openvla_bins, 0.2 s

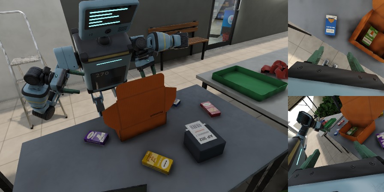R -332 -70 818, 97 13 22, 2 81 -58, 110. L 38 -104 948, 32 90 29, -69 43 -58, 76. Base. Camera 572, -6 -84 -54

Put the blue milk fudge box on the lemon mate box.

128 128 128 128 128 128 255 130 130 128 128 127 128 176 128 128 128
